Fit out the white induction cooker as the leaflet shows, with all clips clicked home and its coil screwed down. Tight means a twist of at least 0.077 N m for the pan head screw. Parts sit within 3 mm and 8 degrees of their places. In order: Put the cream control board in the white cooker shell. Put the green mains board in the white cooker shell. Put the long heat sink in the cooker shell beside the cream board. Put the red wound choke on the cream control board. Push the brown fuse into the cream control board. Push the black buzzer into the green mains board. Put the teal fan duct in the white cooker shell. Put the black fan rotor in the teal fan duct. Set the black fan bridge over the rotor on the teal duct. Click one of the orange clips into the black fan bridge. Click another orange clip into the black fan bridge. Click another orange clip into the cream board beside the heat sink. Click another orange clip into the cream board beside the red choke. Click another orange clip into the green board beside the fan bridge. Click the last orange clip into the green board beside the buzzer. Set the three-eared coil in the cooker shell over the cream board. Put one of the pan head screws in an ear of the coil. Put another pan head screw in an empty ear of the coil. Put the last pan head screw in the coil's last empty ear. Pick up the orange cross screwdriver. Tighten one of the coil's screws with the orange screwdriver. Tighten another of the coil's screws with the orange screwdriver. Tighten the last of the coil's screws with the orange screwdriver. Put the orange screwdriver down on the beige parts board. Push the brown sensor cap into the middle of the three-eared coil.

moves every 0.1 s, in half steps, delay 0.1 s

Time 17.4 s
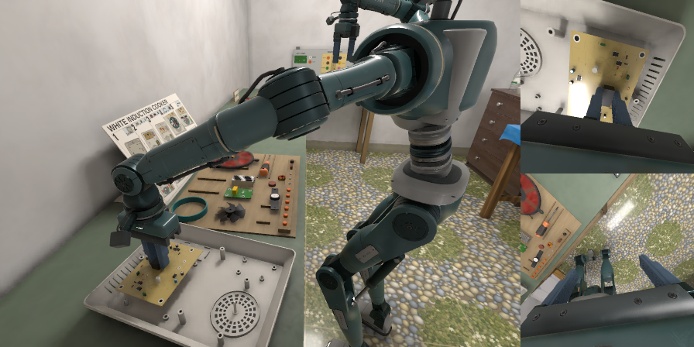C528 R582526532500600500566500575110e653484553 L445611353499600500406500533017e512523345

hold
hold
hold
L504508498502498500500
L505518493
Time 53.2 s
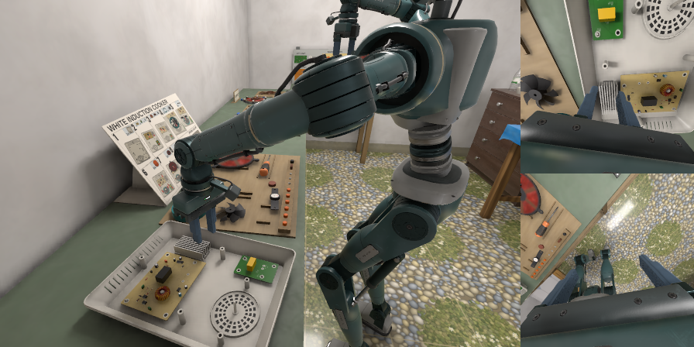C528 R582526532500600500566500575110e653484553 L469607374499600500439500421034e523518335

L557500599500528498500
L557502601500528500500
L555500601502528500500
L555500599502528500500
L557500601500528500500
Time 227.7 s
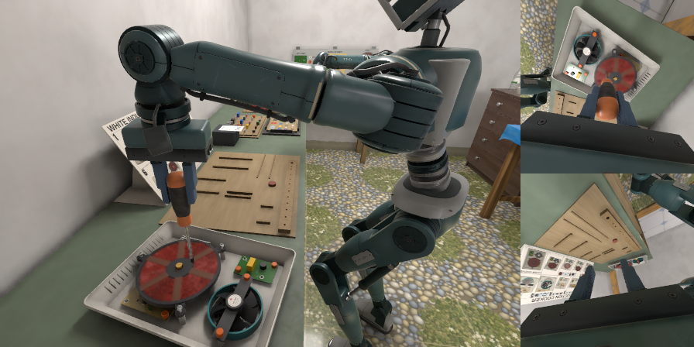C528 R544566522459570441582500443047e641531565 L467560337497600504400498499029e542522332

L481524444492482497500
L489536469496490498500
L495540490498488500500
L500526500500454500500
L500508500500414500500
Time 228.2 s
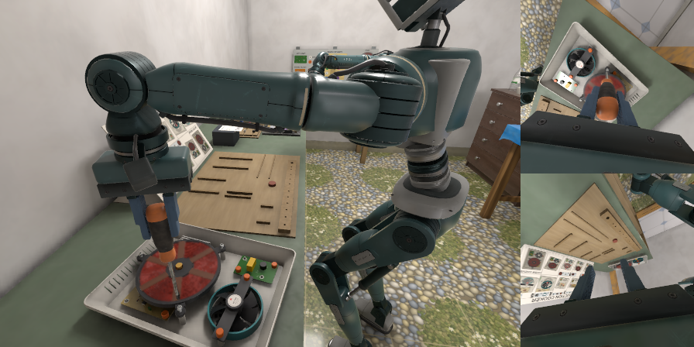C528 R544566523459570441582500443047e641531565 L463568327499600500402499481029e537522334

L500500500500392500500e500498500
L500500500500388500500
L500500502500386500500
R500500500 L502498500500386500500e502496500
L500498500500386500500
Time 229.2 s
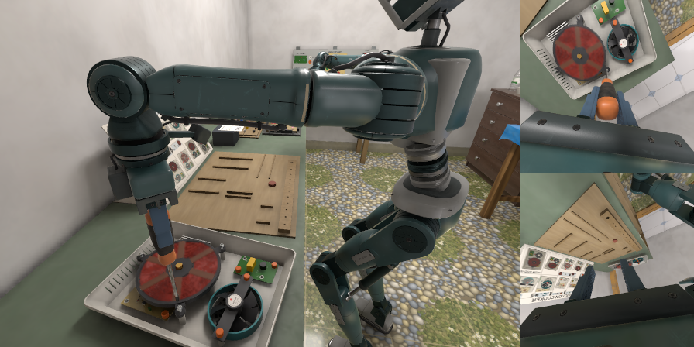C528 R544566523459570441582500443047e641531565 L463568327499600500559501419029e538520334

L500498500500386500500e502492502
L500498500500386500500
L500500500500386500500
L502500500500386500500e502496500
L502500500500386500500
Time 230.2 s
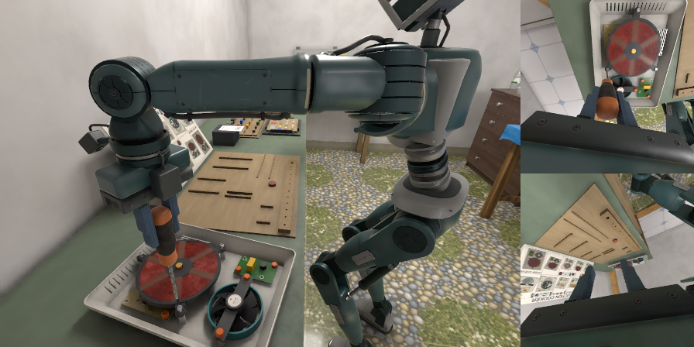C528 R544566523459570441582500443047e641531565 L463568327499600499548501588029e538515335

L500500500500494500500
hold
hold
L498510502502502500500
L498518502
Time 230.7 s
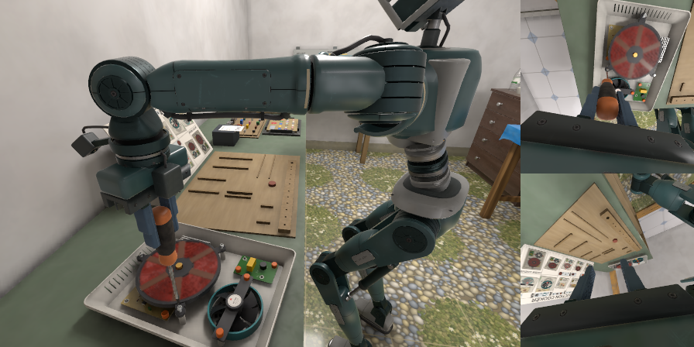C528 R544566523459570441582500443047e641531565 L463568327499600499543501590029e538515335

L498520502
L498514502
L500512502
L500512500
hold
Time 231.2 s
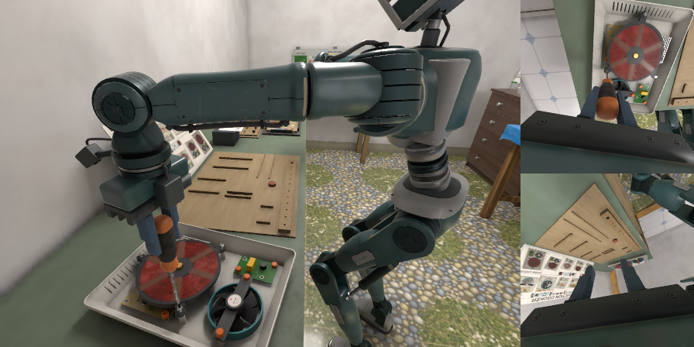C528 R544566523459570441582500443047e641531565 L463572328499600500544500590029e538516335

hold
hold
L500506500500548500500
L500506500500596500500e502510498
L500506500500618500500
L500506500500618500500
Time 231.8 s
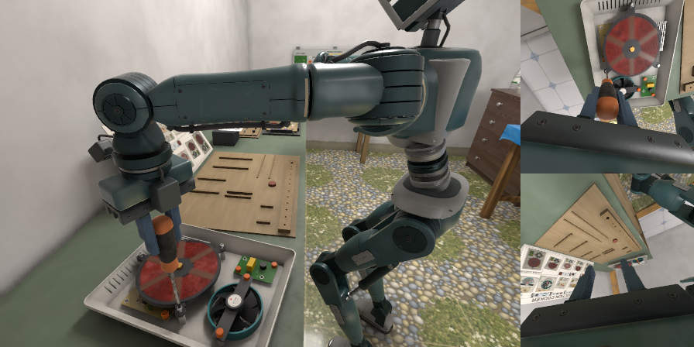C528 R544566523459570441582500443047e641531565 L463572328499600500570500571029e538516334

L502506500500618500500e502512496
L502506500500620500500
L502506500500620500500
L502506500500620500500e502510498
L500506498500620500500
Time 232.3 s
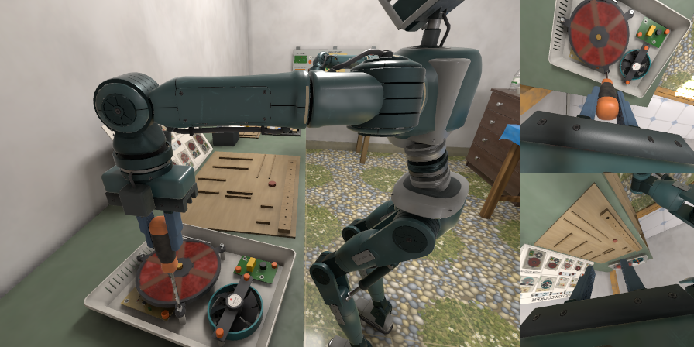C528 R544566523459570441582500443047e641531565 L464572327499600500596501473029e538519334

L500504498500618500500
L500504498500620500500e500508498
L500504498500620500500
L500504498500620498500
L500504498500620498500e498508500
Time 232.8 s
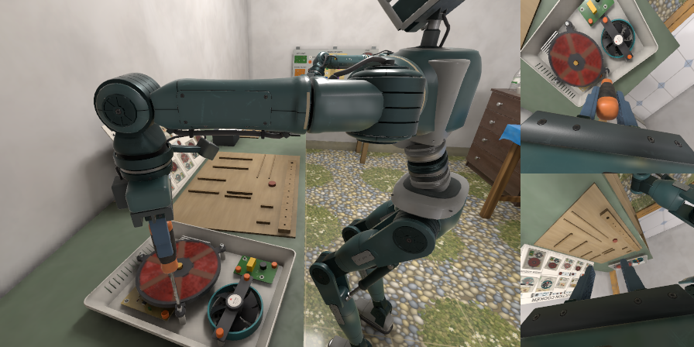C528 R544566523459570441582500443047e641531565 L464572327499600500522500402029e538521333

L500504498500620500500
L498504498500620500500
L498504498500620498500e496510500
L498504500500620498500
L498504500500620500500
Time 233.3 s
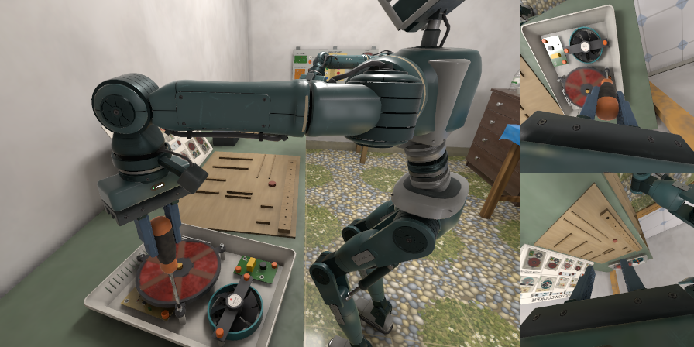C528 R544566523459570441582500443047e641531565 L463573327499600500425499434029e537522333

L500504500500620500500
L498504500500620500500e498506500
L498502500500620500500
L498502500500618500500e500508500
L500502500500618500500
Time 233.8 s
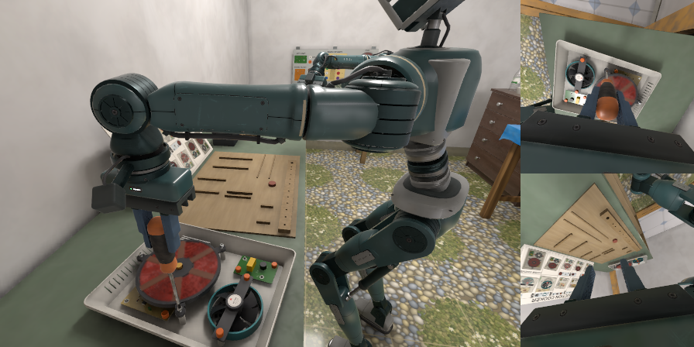C528 R544566523459570441582500443047e641531565 L463573327499600500407499536029e537523333

L500502502498620500500
L500502502498612500500e500508498
L500502500500570500500
hold
hold
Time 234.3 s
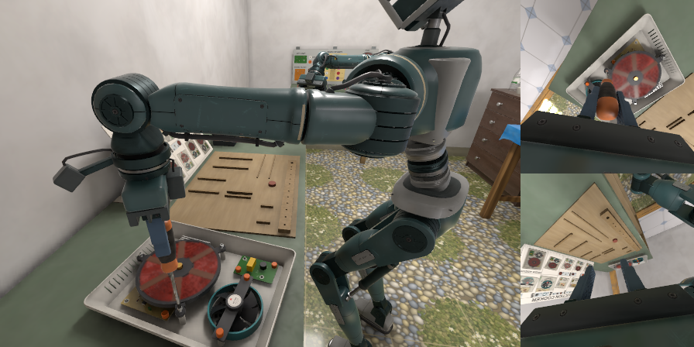C528 R544566523459570441582500443047e641531565 L463573328499600500474500597029e537525333

hold
L500496498
L500490498
L500490500
L500494500500492500500
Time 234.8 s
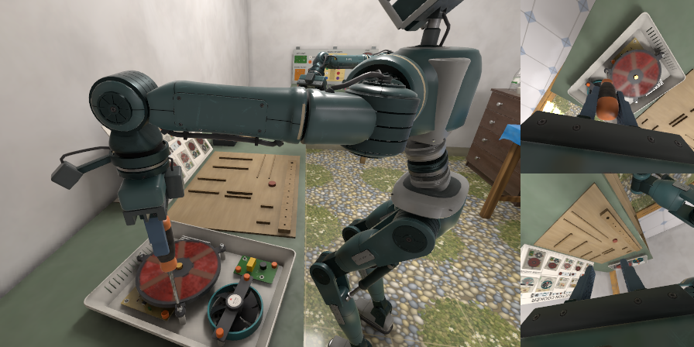C528 R544566522459570441582500443047e641531565 L463572327499600500476500597029e537525333

L500498500500452500500
L500500498500410500500
L500500498500388500500
L500500498500384500500e498502500
L502500498500382500500
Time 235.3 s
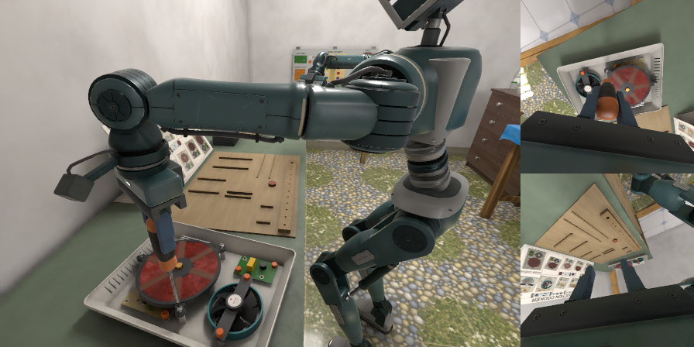C528 R544566523459570441582500443047e641531565 L463571327499600500422499562029e537523333

L502500500500382500500
L502498500500380500500
L502498500500382500500e500498500
L502500498500382500500
L502500500500382500500
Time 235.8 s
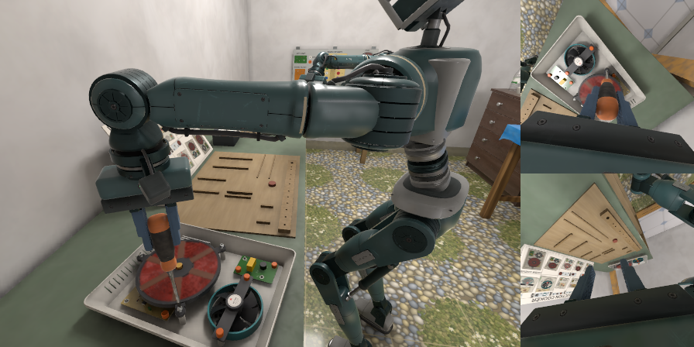C528 R544566523459570441582500443047e641531565 L463571327500600500408500461029e537523333

L502500500500382500500
L502500502500382500500e502496500
L502500502500382500500
L500500502500382500500
L500498502500382500500e500498500
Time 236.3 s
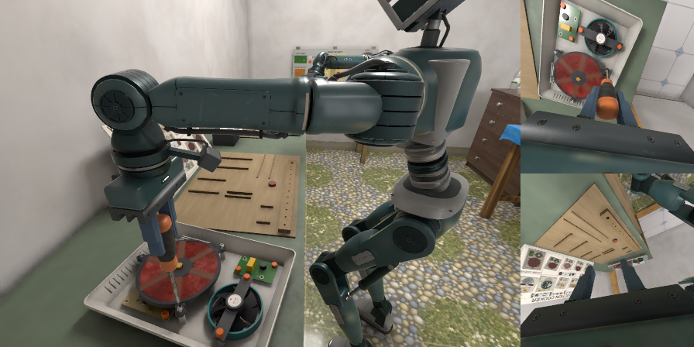C528 R544566523459570441582500443047e641531565 L464571327499600500491500400029e538521333

L500498502500382500500
L500500502500382500500
L500500502500382498500
L500500502500382500500e500498500
L500500502500382500500
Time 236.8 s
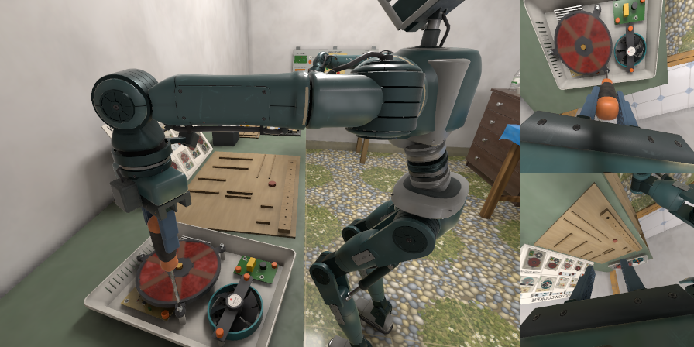C528 R544566523459570441582500443047e641531565 L464571327500600500583500444029e538519334

L500500500500382500500
L498500500500388500500
L498500500500430500500
L500500500502472500500
L502508500
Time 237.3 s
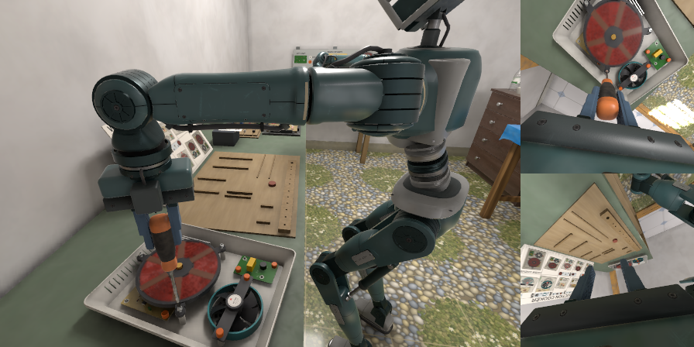C528 R544566523459570441582500443047e641531565 L463571328499600500597501525029e538518334

L502516500500500500500
L500512502
hold
hold
hold
L500508500500548498500e498514498
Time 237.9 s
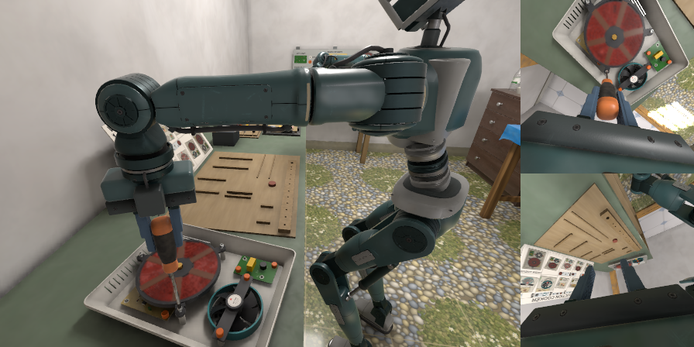C528 R544566523459570441582500443047e641531565 L464573328499600500596501526029e538518334

L500508500500596498500e498516498
L500508498500620500500e500510498
L500508498500622500500e500508498
L500508498500622500500e500510498
L500508498500620500500e498510498
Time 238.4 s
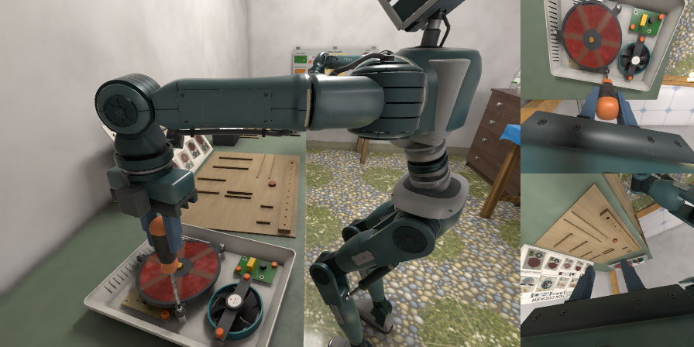C528 R544566523459570441582500443047e641531565 L464573327499600500588501453029e538520333

L500508498500620500500e498508498
L500508498500622498500e498508500
L498508498500620498500e494510501
L498508498500622498500
L500506498500622500500
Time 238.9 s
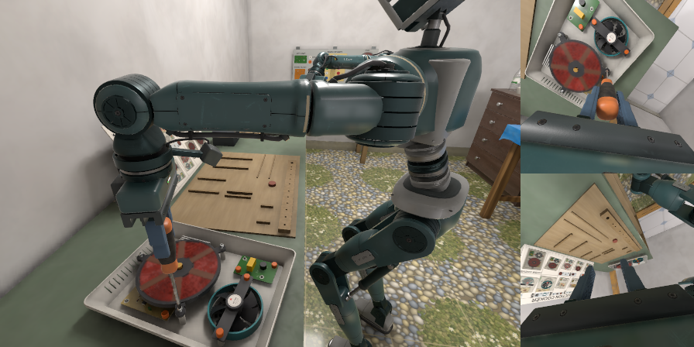C528 R544566523459570441582500443047e641531565 L464573327499600500500500400029e538522333

L500506498500622500500
L498506500500620500500e500506500
L498506500498620498500
L498506500498622498500e496510500
L498506500500620498500
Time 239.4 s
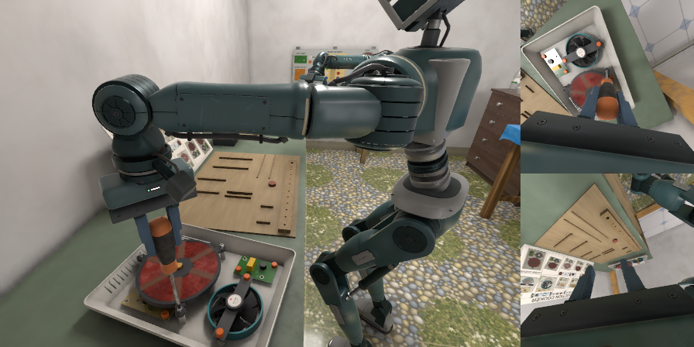C528 R544566523459570441582500443047e641531565 L463573327499600500412499453029e538523333

L498506500500622500500
L498506500500620500500
L498506500500620500500e500508500
L498506500498622500500
L500506502498620500500
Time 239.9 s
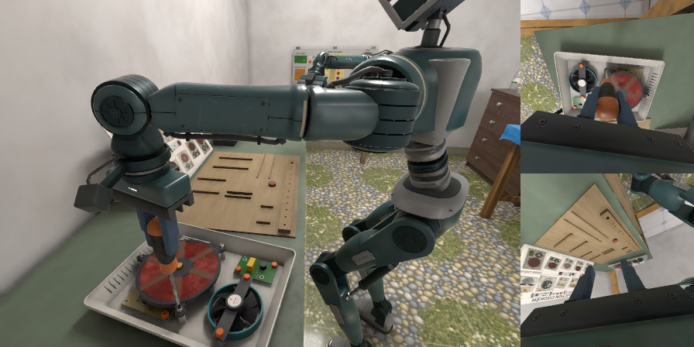C528 R544566523459570441582500443047e641531565 L463573327499600500417499556029e537524333

L500506500500612500500e498508498
L500506500500574500500
hold
hold
hold
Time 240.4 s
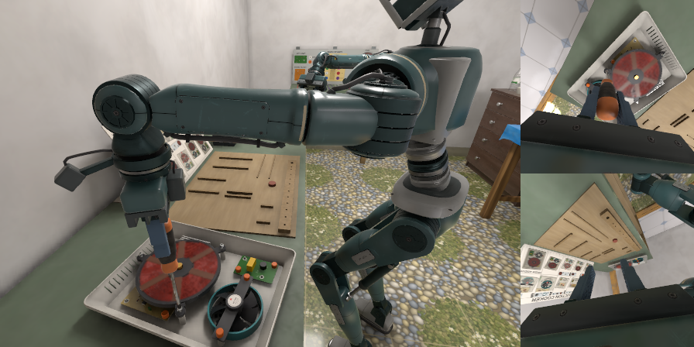C528 R544566523459570441582500443047e641531565 L463573327499600500477500597029e537525333

L498496498
L498490498
L500490500
L502494500500494500500
L500498498500454500500
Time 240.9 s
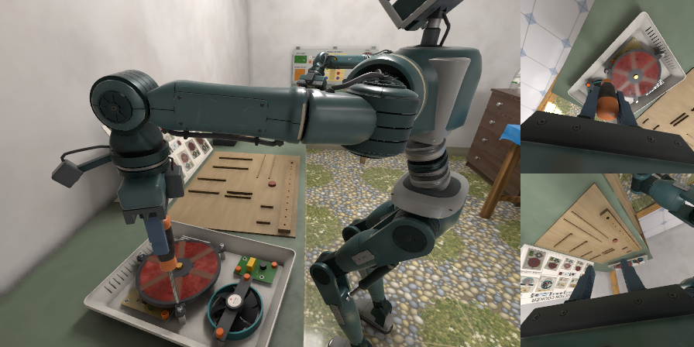C528 R544566523459570441582500443047e641531565 L463572327499600500477500597029e537525333

L500500498500408500500
L500500500500386500500
L502500500500382500500e500500500
L500500498500382500500
L500500498500382500500
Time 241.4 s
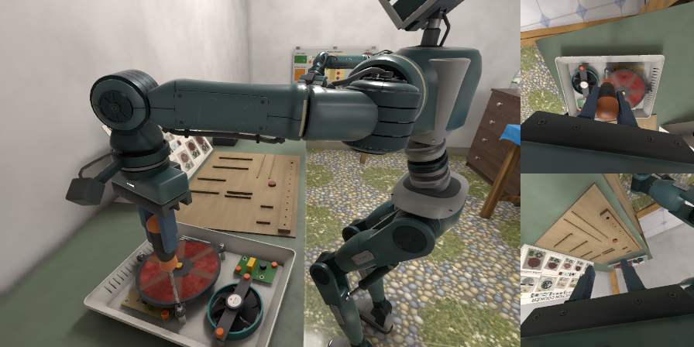C528 R544566523459570441582500443047e641531565 L463572327499600500411499546029e537524333

L502498498500382500500e500498500
L502498498500384500500
L502500500500384500500
L502500500500380500500
L502500502500382500500e504496500
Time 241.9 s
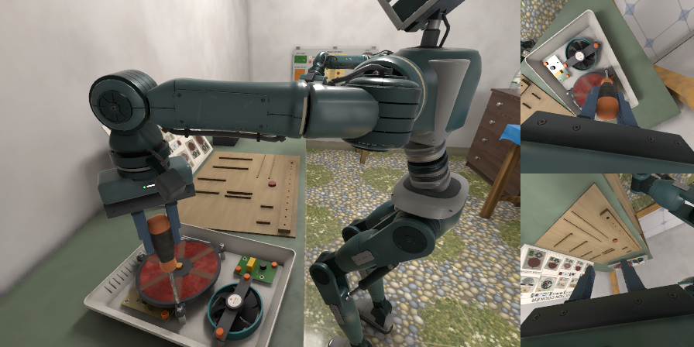C528 R544566523459570441582500443047e641531565 L463572327500600500417499444029e537523333

L502500502500382500500
L502500502500382500500e504498500
L502500500500382500500
L500500502500382500500
L500500502500382500500e502496500
